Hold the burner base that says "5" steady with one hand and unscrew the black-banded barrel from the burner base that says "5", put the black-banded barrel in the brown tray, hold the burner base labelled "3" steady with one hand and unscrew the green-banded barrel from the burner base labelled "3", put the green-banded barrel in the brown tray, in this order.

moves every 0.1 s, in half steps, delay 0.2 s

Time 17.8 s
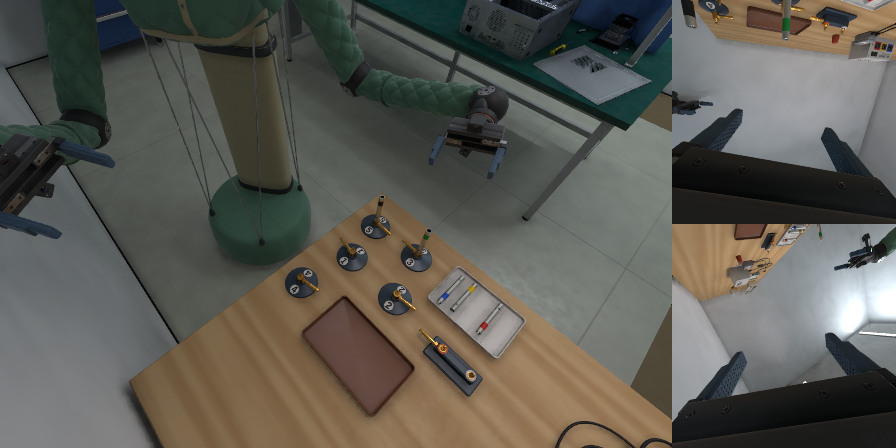C556 R416589318596507474526489596110e327654431 L566622367453507412586482452110e519659510

R499496502 L499496502
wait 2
Re503504491 Le506506494
Re503508489 Le510512493
Re502510487 Le512516492
Re502510485 L499494502e512516492
R497494503e503514482 Le515518493
Re502516480 L497494503e517522493
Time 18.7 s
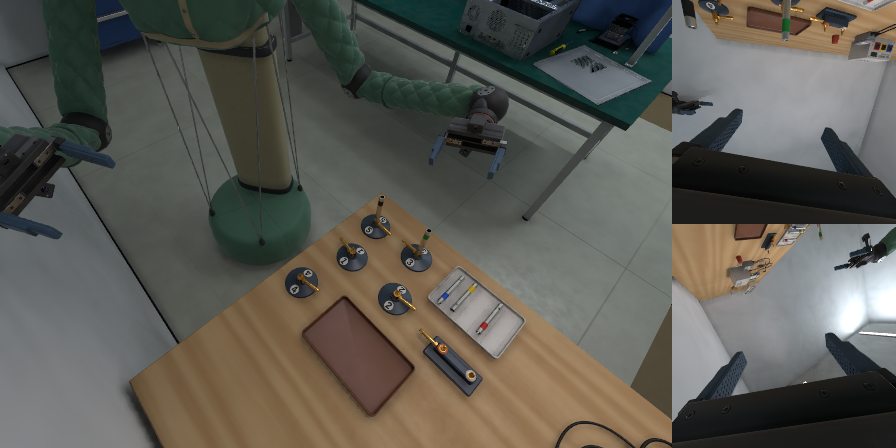C556 R416589318596507474526489596110e327657430 L567622367453507412586482452110e521662510

Re502518479 Le518524490
Re502520479 Le520526490
Re503520476 Le522528489
Re503522474 Le522530489
Re502524472 L499494502e524532489
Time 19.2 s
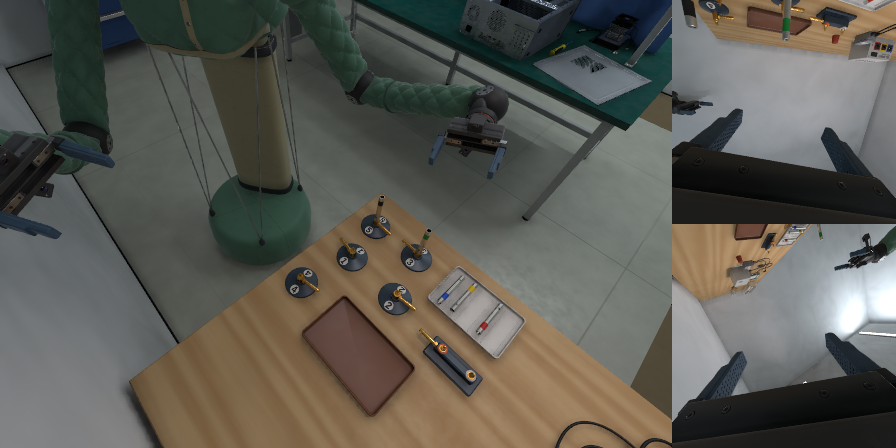C556 R416589318596507474526489596110e327662425 L566622367453507412586482452110e525668510

Re502524472 Le526532490
Re504524472 Le526532488
Re504522472 Le524532489
Re504522472 Le526532488
Re504522472 Le526532488
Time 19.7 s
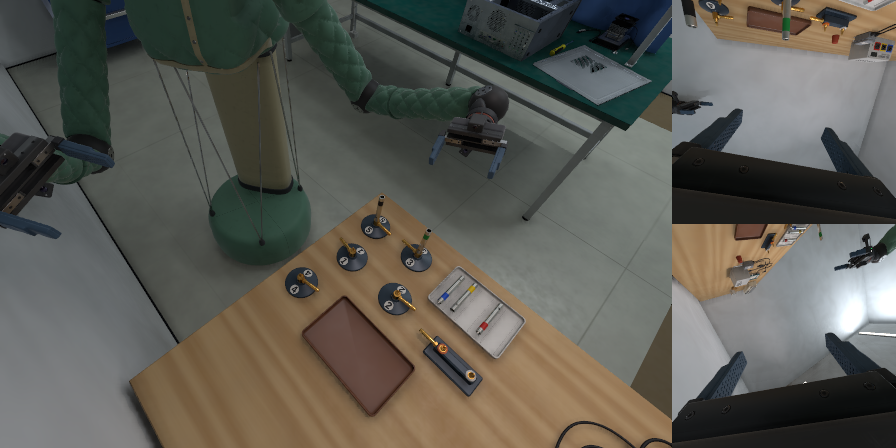C556 R416589318596507475526489596110e327668419 L566622367453507412586482452110e530676508

Re504520472 Le526530488
Re503520474 Le526530488
Re503520474 Le526530488
Re505520474 Le525530486
Re505520474 Le525530486
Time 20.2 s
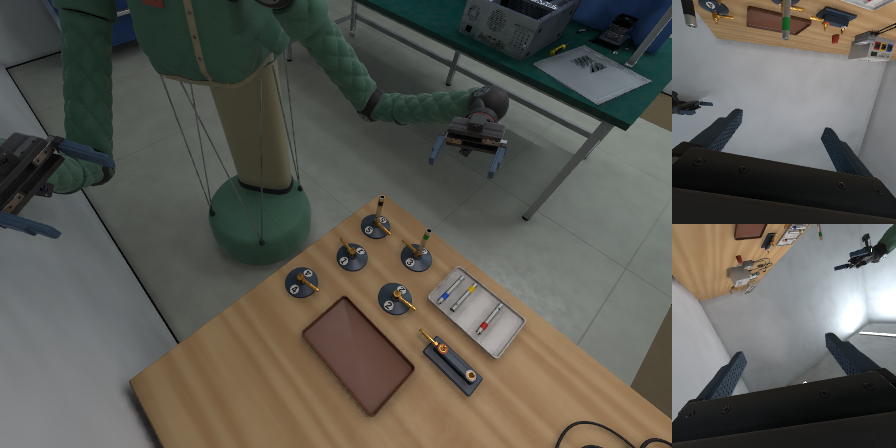C556 R416589318596507474526489596110e327674413 L566622367453507412586482452110e536684507

Re505518474 L499496502e527528486
Re503518474 Le526528488
Re503518474 Le525526486
Re505518474 Le527526486
R499498502e505518475 Le527528486
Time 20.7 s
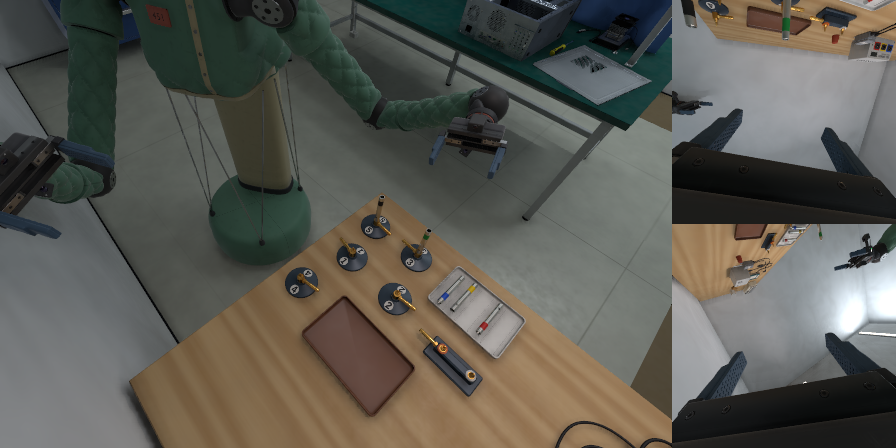C556 R416589318596507474526489596110e327679408 L567622367453507412586482452110e541690505

Re505516475 Le525526486
Re504514480 L499498502e521520487
Re504510484 Le515516489
Re505508488 Le514512490
R497498505
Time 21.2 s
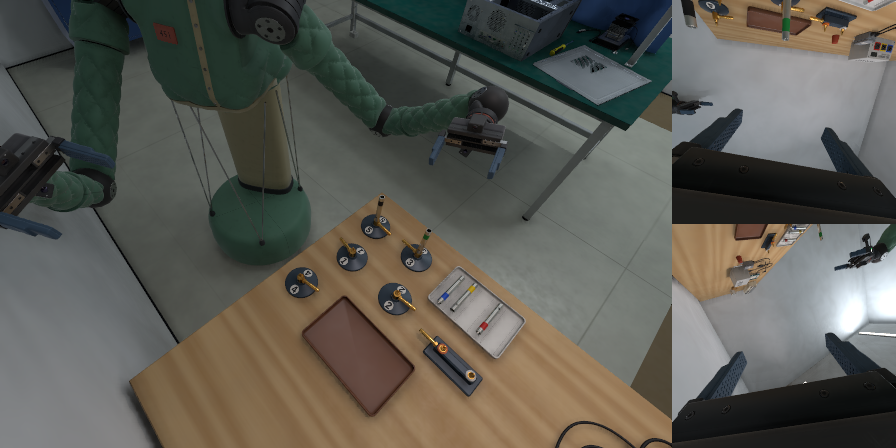C556 R416589318596507474526489596110e327683402 L567622367453507412586482452110e547696503

Re504506493 Le508508493
hold
hold
R499496502
hold
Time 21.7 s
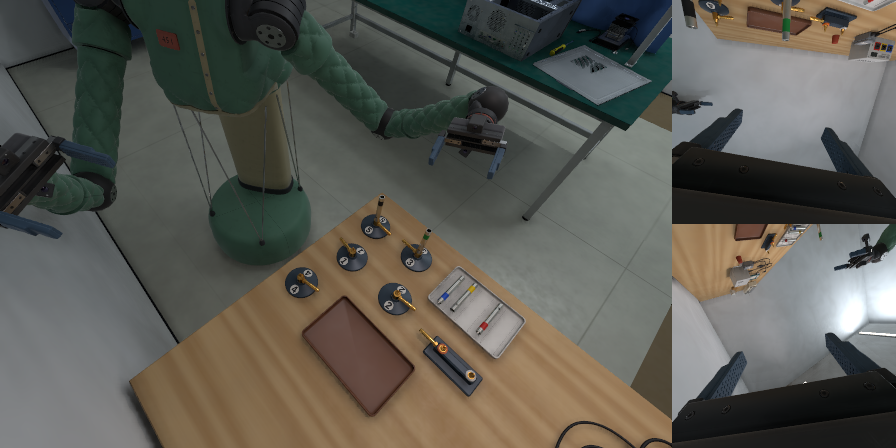C556 R416589318596507474526489596110e327685400 L567622367453507412586482452110e549699502

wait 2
R509498508496500501486 L497498503499500496460
R524500516492500502500 L495498504500500492460
R545506530487498506500 L490498503500502485460
R562512540482498510500 L489500503501502477460
R575518548475498514500 L484500503501504470461
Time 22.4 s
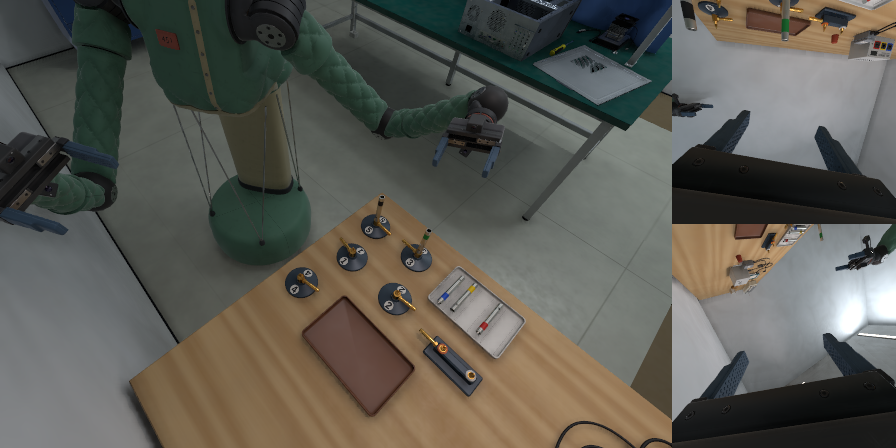C556 R419590320596507474526493596096e329685401 L566622367453509412585479452069e550698502

R586522556469498516500 L482500503500504466500
R584526556465496517500 L480502502500506465500
R581530553466496519500 L480502502502508464500
R574532551466496519500 L480500502502510464500
R569532548466494519500 L482500503502510464500
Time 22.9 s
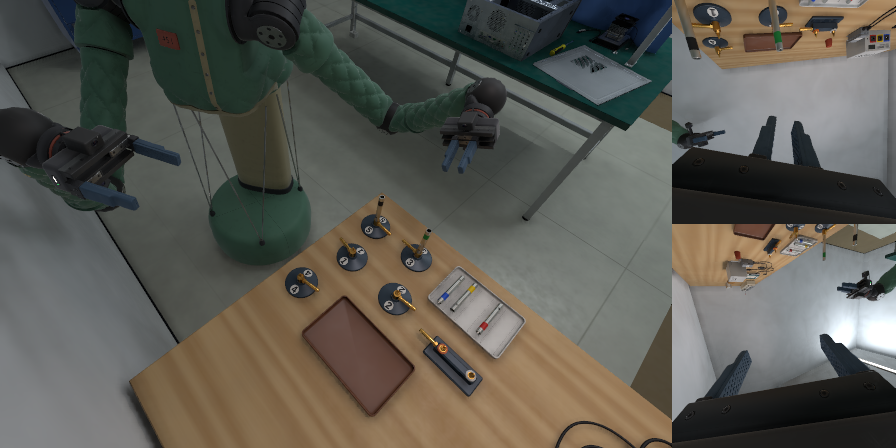C556 R440596332596514474523521595096e333687402 L562624367454522414574457449022e555692504

R564532545464492519500 L482502503502510464500
R559530543464492519500 L480500504502510464500
R554530540465494517500 L481502506502512466500
R554532540465492517500 L481500506502514464500
R553532538466492519500 L482500503502514466500
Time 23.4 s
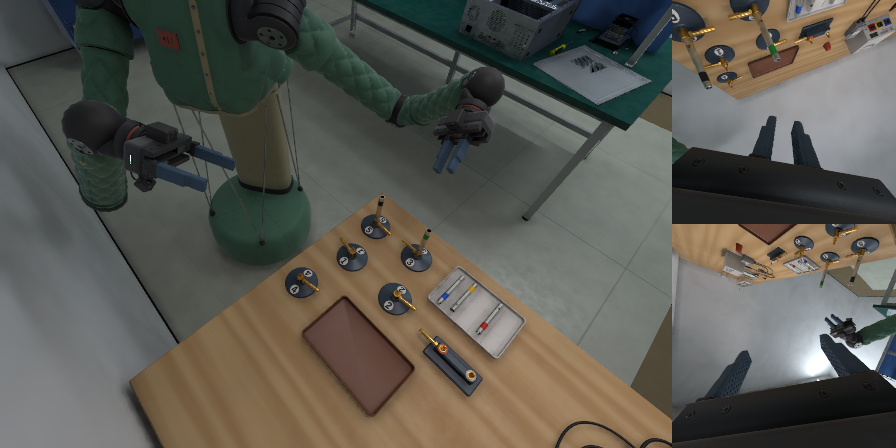C556 R455604343594520474514549586096e334687402 L558624367456537418555439443022e561686505

R548530534466490519500 L482502503502514466500
R545528532466490519500 L480502504503516468500
R545528530466490519500 L481502506503518468500
R545528532466490519500e499474477 L482500503503518468500
R543528531467490521500e499472475 L483502505503518468500
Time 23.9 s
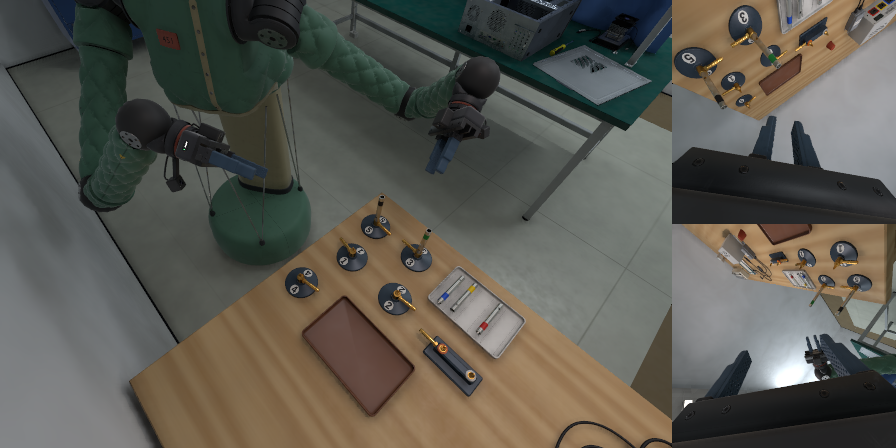C556 R469612351592527473498574567096e334685400 L554626368459552425527428436022e568678505

R538528530468488520500e501472477 L481500506503520470500
R538526528468488518500e504472478 L481502506505520469500
R537528526466488519500 L482502503505520469500
R537528526466486519500 L482502503505522469500
R537526526468486520500 L483500505504522472500
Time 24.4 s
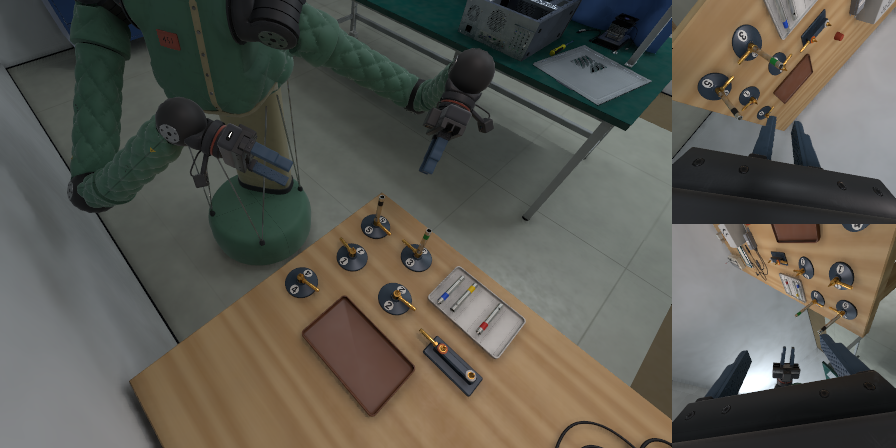C556 R481621359590535472477589538096e334677393 L549627368464566434491428432022e576667503

R535526527468486520500 L483500505505522474500
R535526525468486518500 L481502508506524473500
R532528522468484518500 L481502506506526473500
R532526522468484520500 L483502505506526473500
R531526520470484519500e512452471 L483502505507526475500e524454482
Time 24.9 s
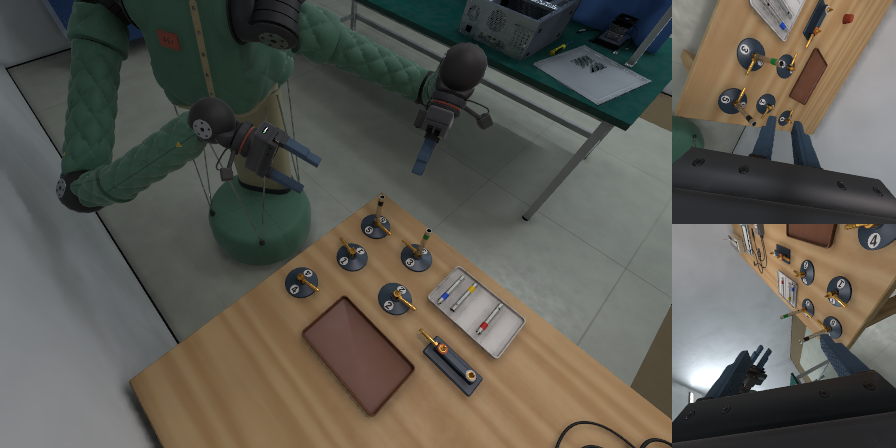C556 R490628365587541472460591511096e335671389 L545628369469576443463436433022e581660500

R532526522470484519500e514450471 L483504505507526475500
R529526520470484519500 L483504507508526477500
R530526522468482520500 L483502507508528477500
R529524520470482518500 L483502505510528478500
R529526519470480519500 L483504505510530478500
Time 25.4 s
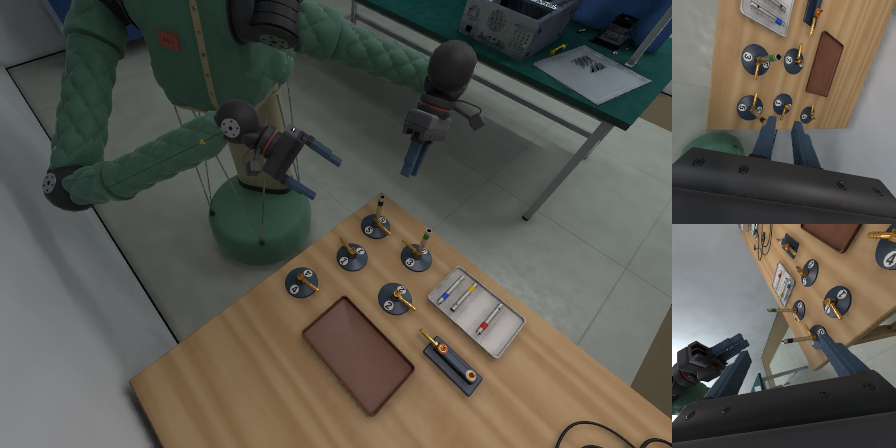C556 R499636369583548472446582480096e337659382 L541630370476586455436451441022e586650496

R527526515470482519500 L483504505511530480500
R527524515470480519500e524444476 L483504507509530481500
R526524517472480519500e527444477 L483504507509530483500
R526526515470480519500e527444479 L483504507511530482500
R526526515472480519500 L485504507511530482500
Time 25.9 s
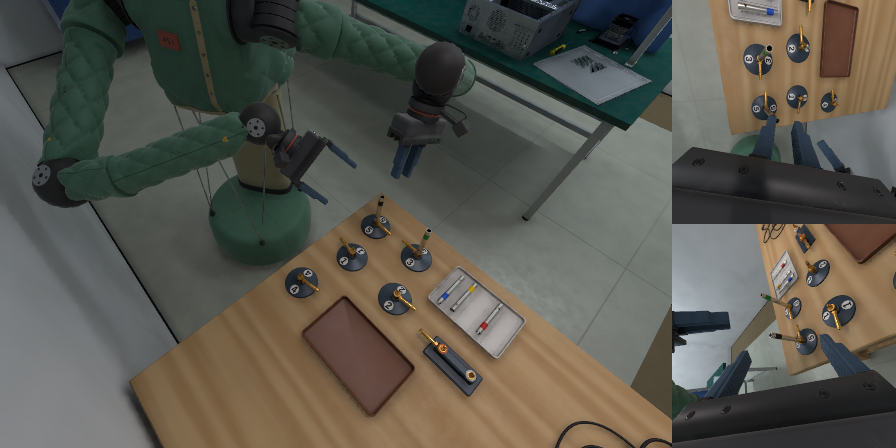C556 R506643373579554472440563450096e342648377 L538632370483593468415470458022e590640489

R524524511472478519500 L485506507512530484500
R524526511472478519500 L485508507512530486500
R524526510472478519500 L487506506514532485500e512458469
R523526508475478520500 L487506506512532486500e510458472
R521526506473478521500 L487508506513532488500
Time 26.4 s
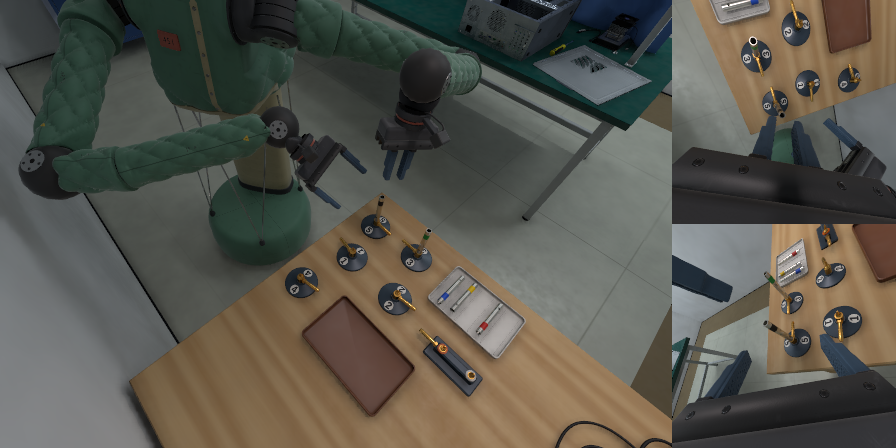C556 R514652376575560472444534424096e350631372 L534635372491598483402488483022e594630481

R519526507474478518500 L488508508514530490500
R518524503478478517500 L490506507514526490500
R515520500481482514500e534456496 L491506505510522493500
R509514502486488510500 L493504504509516495500
R505506503490492507500 L497502503505510496500
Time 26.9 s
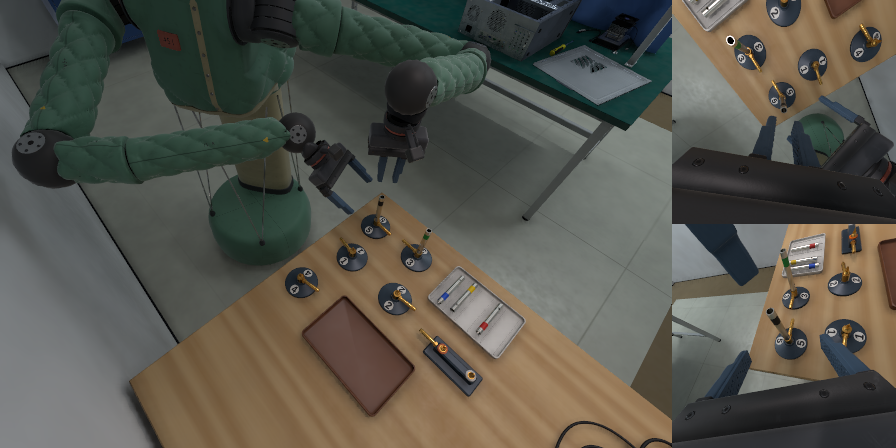C556 R520659377570566472457507410096e358618369 L531638373498600497400498508022e595622474

R501502504 L497498503501506498500
hold
hold
hold
hold
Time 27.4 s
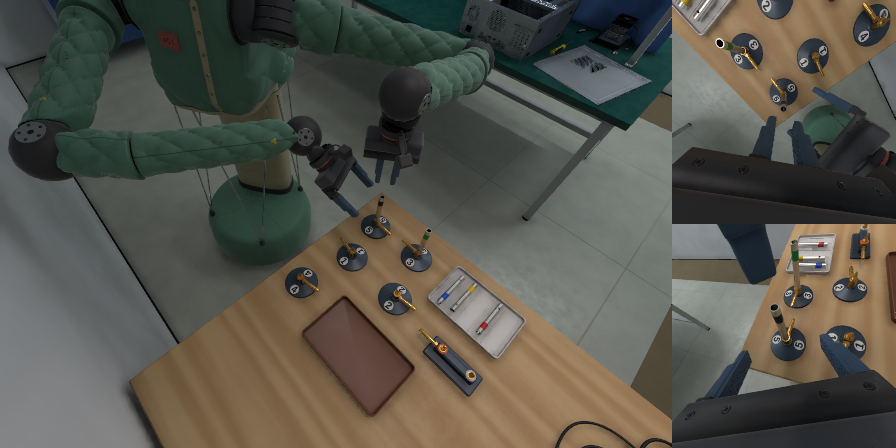C556 R521661377568567471462500408096e359615369 L531639373500600500401500516022e595621473

hold
R497494505 L497494503
L497492505
hold
R499496502
hold
L499498502500502500500
R504504501 L499504502500514500500
R510514497 L498512501500528500500
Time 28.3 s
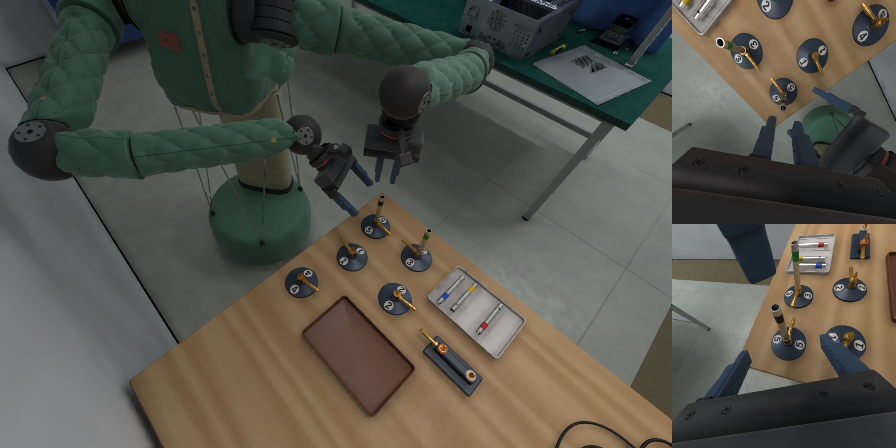C556 R521661377568567471462500408096e359615369 L531638373500600500401500515022e595621473

R519528492 L500526500500536500500
R528540487 L500540500500540500500
R536550487 L501548502500540500500e500502513
R537556485 L501550502500540500500e500500513
R531552486 L499548502500538500500e502500514
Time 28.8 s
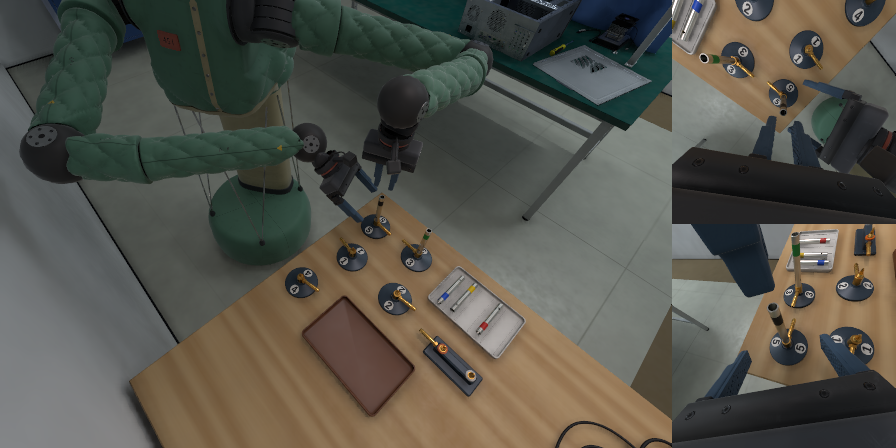C556 R525666375568567471462500408096e363619370 L531644373500600500408500538022e595623475

R522548489499500498500 L499544502498538501500e496512507
R513538496 L497540503500540500500e495526504
R506524500 L498532501498540501500
R501514502 L498524501498538501500
R499508502 L499516502500536500500
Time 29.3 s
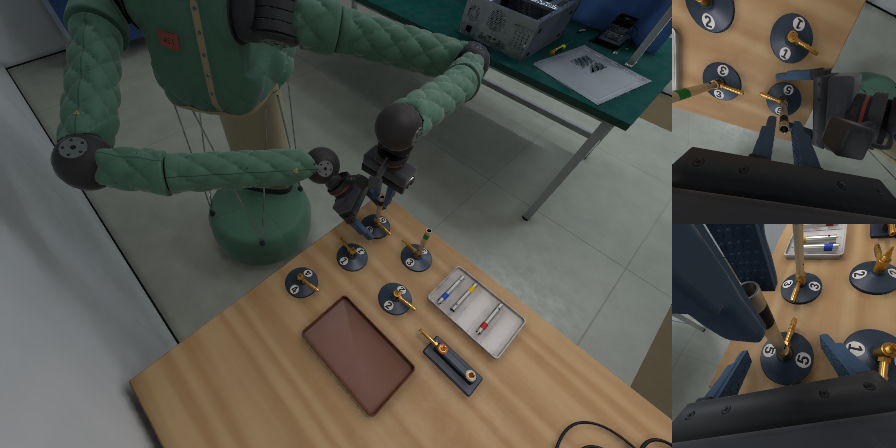C556 R532680372569567472462500408096e370628373 L531657372500600501429499570022e594627478

L497506503499524498500
L499500502
L499496502500502500500
hold
hold
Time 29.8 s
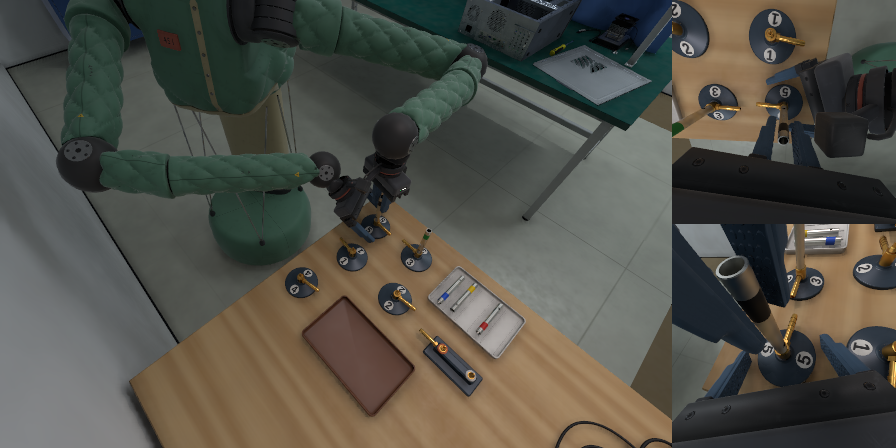C556 R533682372569567472462500408096e370629374 L531661372501600500445500584022e594627479

R498496501500500500473
L499496502498500501500
hold
R497498503
hold
hold
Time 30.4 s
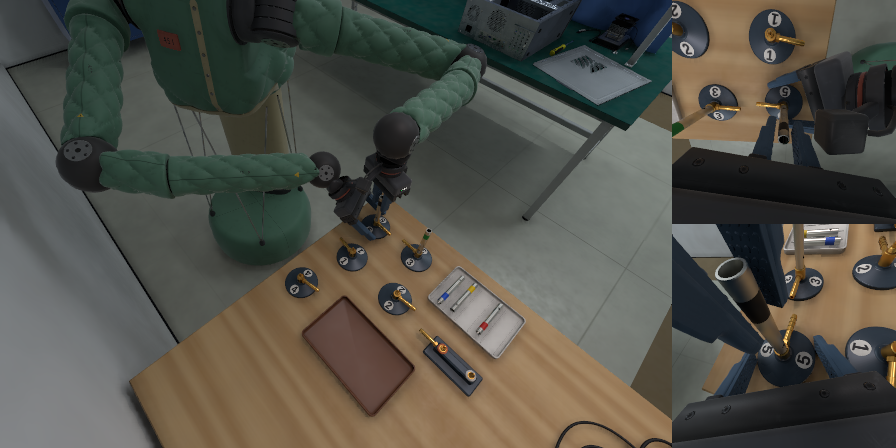C556 R533682372569567472462500408078e370629374 L531661373500600500446500584022e594627479

R499498502
hold
hold
L499496502500500500477
L498496501
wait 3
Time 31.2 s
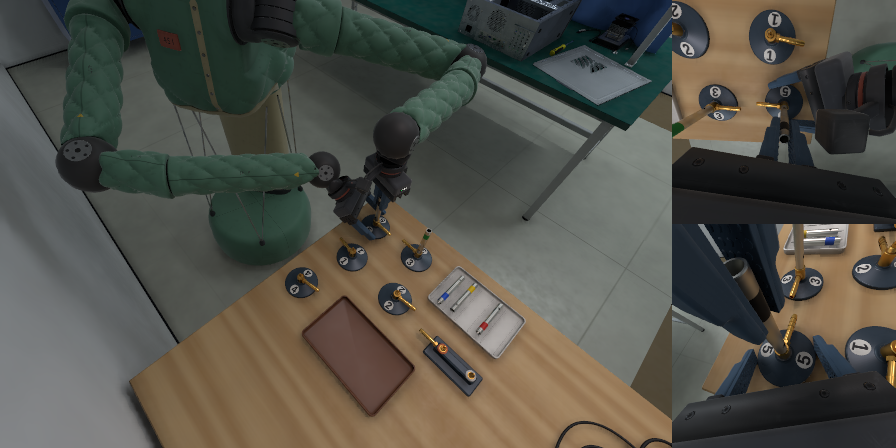C556 R532682372569567472462500408079e370629374 L531661372500600500446500584012e594627479

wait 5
L498498501500476500500
L498496501500434500500e501498496
L499496502500402500500
L499496502500390500500
L499496502500386500500e499504496
L499496502500388500500
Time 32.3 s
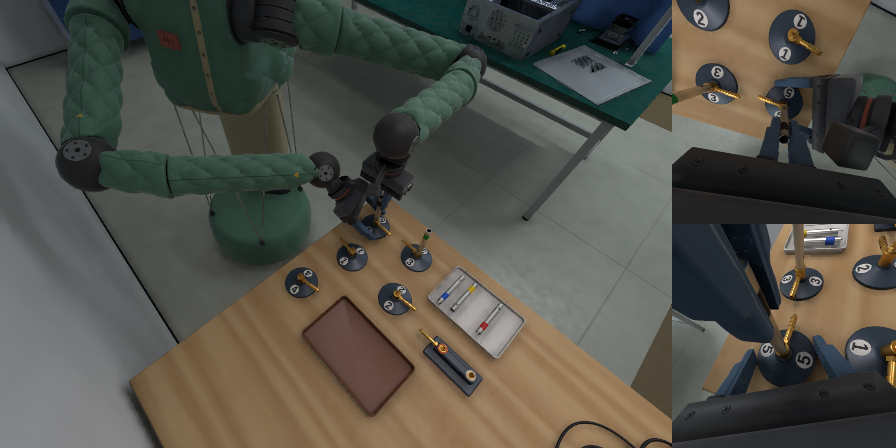C556 R532682372569567472462500408079e370629373 L531661372500600500413500549012e594629479

L499496502500390500500e501498498
L499496502500388500500
L501496502500386500500
L501496502500390500500
L499496502500390500500e498502492
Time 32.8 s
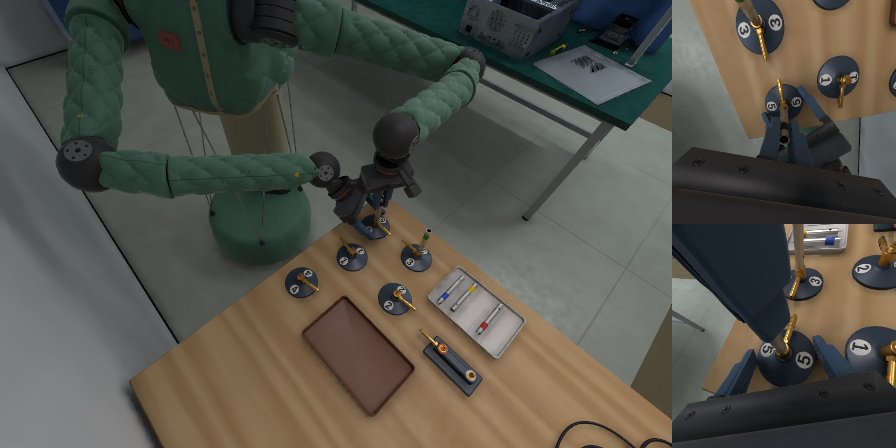C556 R532682372569567472462500408079e370629373 L531661372500600500412500453012e594630478

L499496502502388499500
L499496502500388500500
L499496502500386500500e499504496
L499496502500386500500
L499496502500386500500
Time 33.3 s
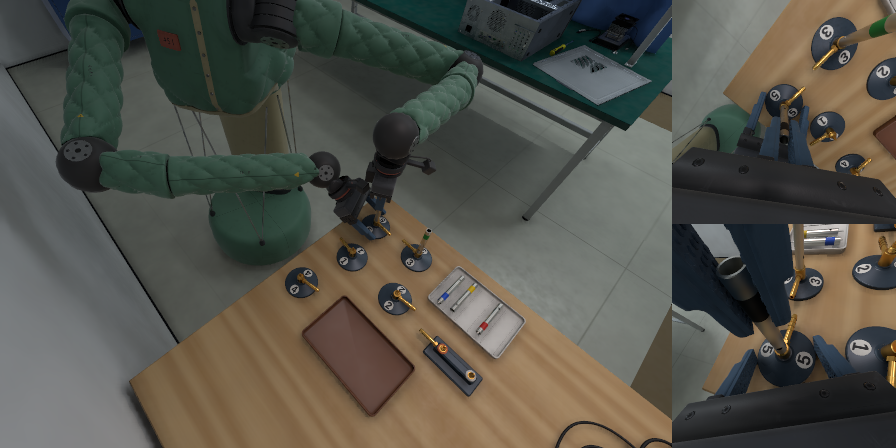C556 R533682372569567471462500408079e370629373 L531661372500600500491500400012e593633478

L499496502500412500500e499504496
L499496502500456500500
hold
hold
hold
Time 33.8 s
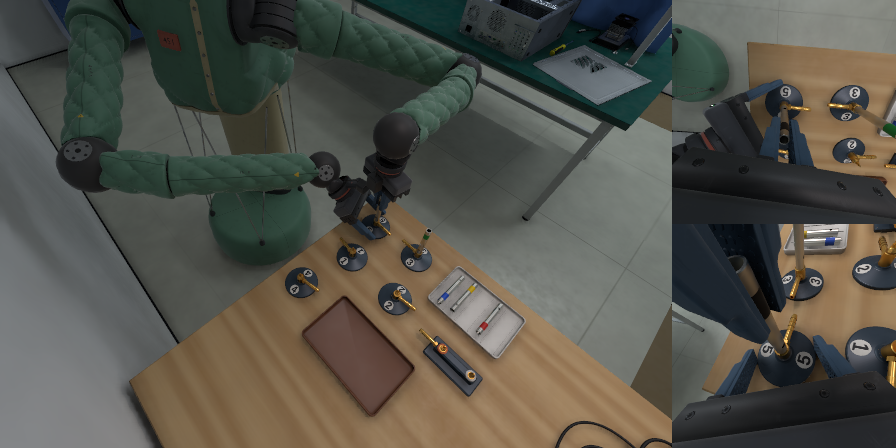C556 R533682372569567471462500408079e370629374 L531661372500600500558500418012e593633478

L499496502500500500511
hold
hold
hold
L499498502500524500500
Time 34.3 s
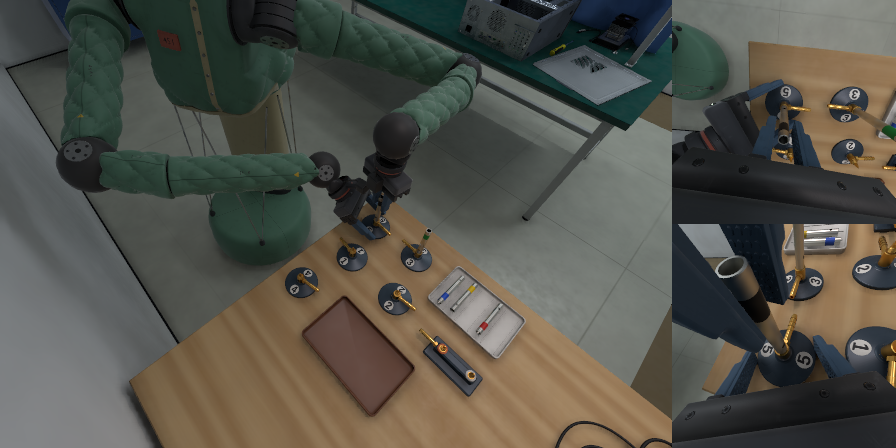C556 R533682372569566472462500408079e370629374 L531661372500600500558500418023e593633478

L499498502500568500500
L499496502500600500500e503488497
L499496502500610500500
L499496502500614500500e504484499
L499496502500612500500
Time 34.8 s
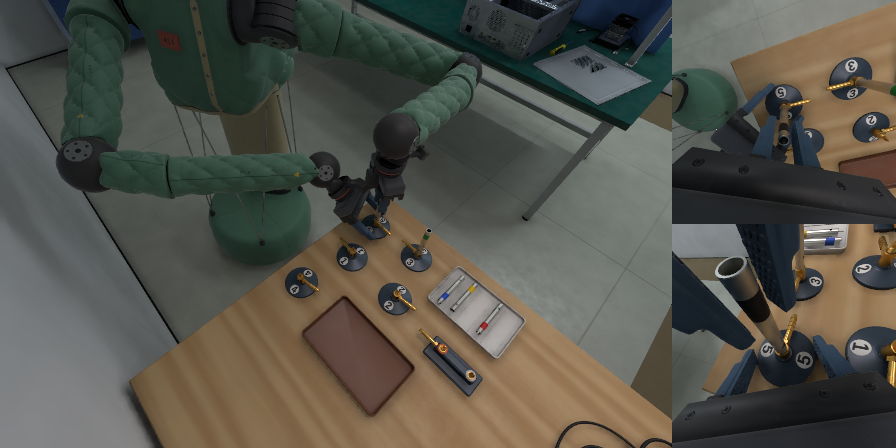C556 R533682372569566472462500408079e370629373 L531661372500600500501500400023e593632478

L499496502500616500500
L499496502500616500500e503488497
L498496501500612500500
L498496501500612500500e506484498
L499496502498614501500
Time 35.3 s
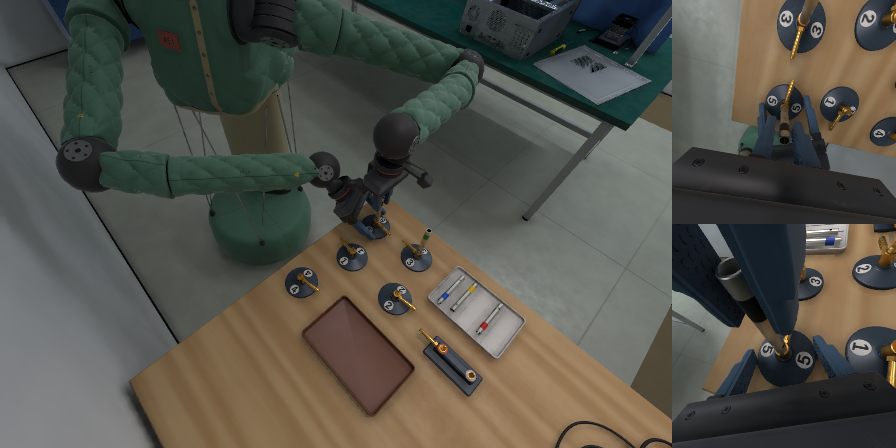C556 R533682372569567472462500408079e370629374 L531661372500600500423500437023e594631478

L499496502500614500500
L499496502500614500500e501490496
L498496501500612500500
L499496502500614500500e504486499
L499498502500616500500
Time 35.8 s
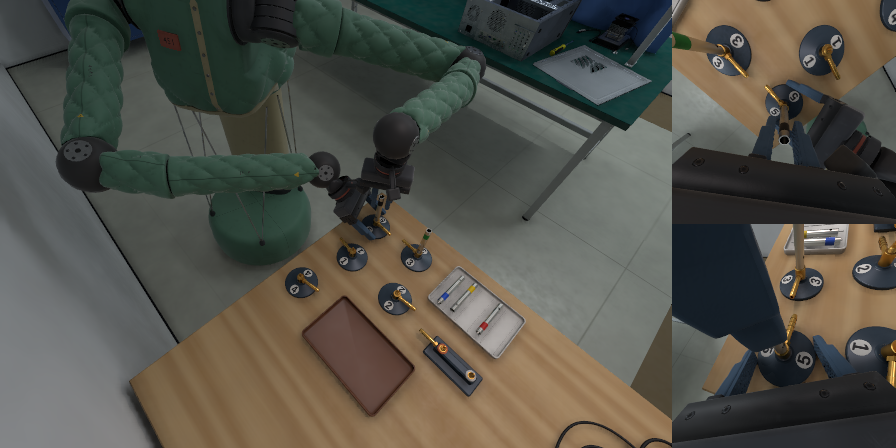C556 R533682372569567472462500408079e370629374 L531661372500600500405500531023e594629478

L499498502500612500500
L499496502498612501500e502488501
L499496502498614501500
L497496503500614500500
L497496503500614500500
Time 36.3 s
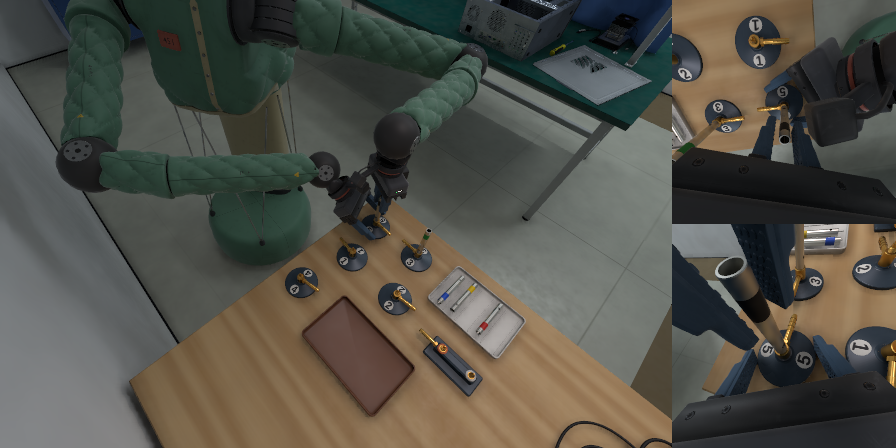C556 R533682372569567472462500408079e370629374 L531661372500600500485500599023e595626479

L499496502500612500500e504488499
L499496502498612501500
L499496502500614500500
L499496502500614500500e503488495
L499496502500614500500
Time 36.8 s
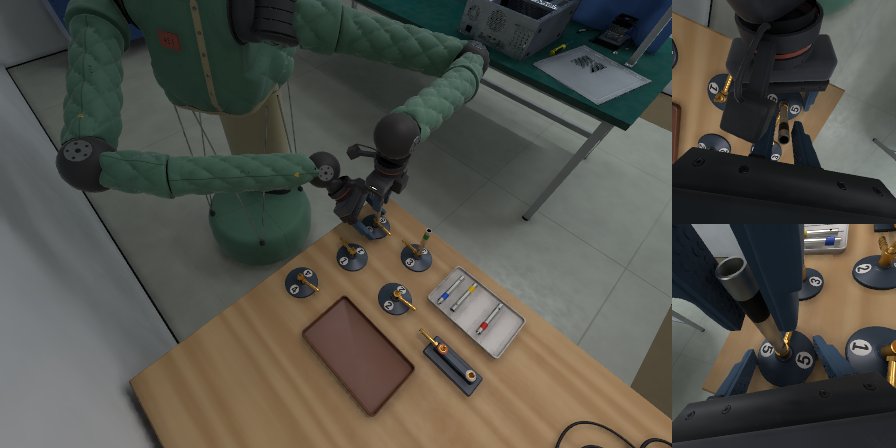C556 R533682372569567472462500408079e370629374 L531661372499600500569500573023e595625479

L499496502498612501500
L499496502498612501500e502490499
L499498502500590500500
L498498501500548500500
L498496501
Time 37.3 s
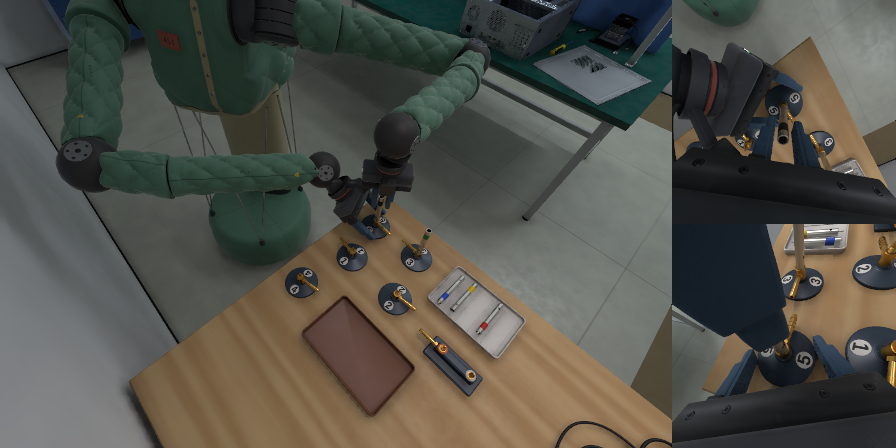C556 R533682372569567472462500408079e370629373 L531661372500600500598500482023e595623479

hold
hold
L499496502500500500477
hold
hold
hold
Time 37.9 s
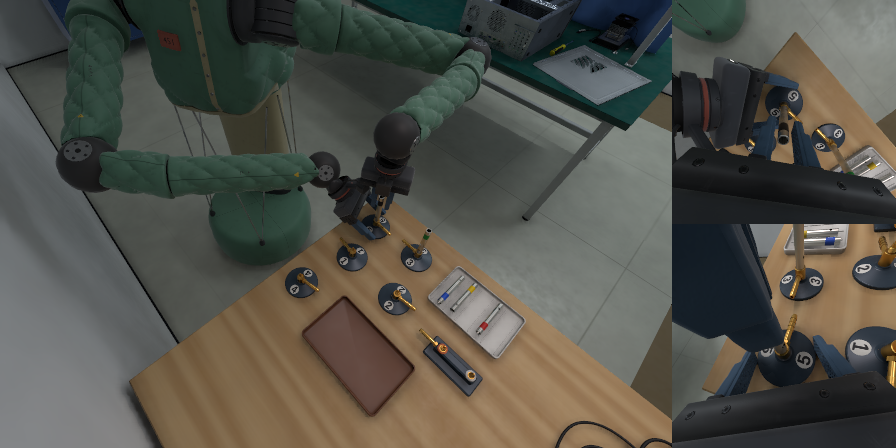C556 R533682372569567472462500408079e370629374 L531661372499600500596501471022e595623479

hold
R499498502501500502500
L499496502500476500500
L499496502500434500500
L499496502499400498500
L498496501499388498500e501500496
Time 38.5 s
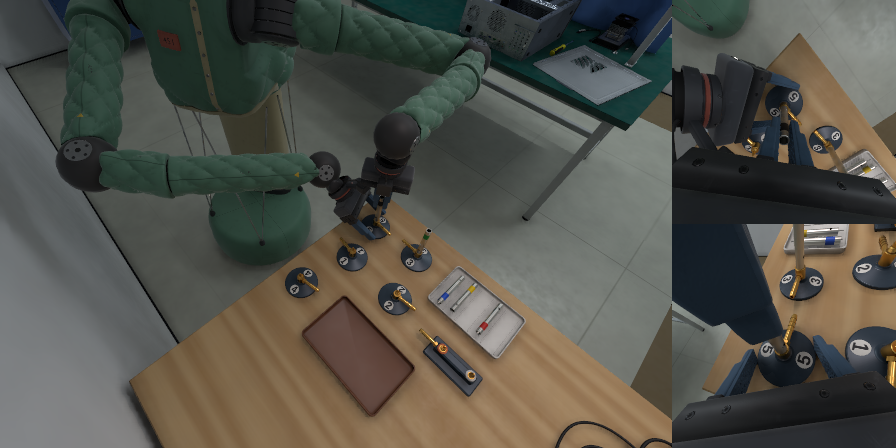C556 R533682372569567472462500408079e370629373 L531661372499600500598501481012e595623479

L499496502500388500500
L499496502500386500500
L499496502500388500500e499502496
L499496502500386500500
L499496502499388498500
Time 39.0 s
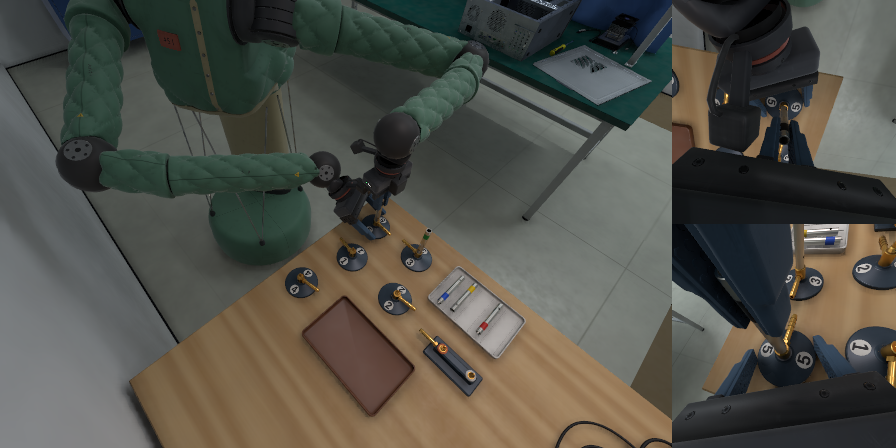C556 R533682372569567472462500408079e370629373 L531661372499600500562500579012e595625479

L499496502499388498500e501500498
L499496502500386500500
L501496502500386500500
L501496502500386500500e498502494
L499496502500388500500
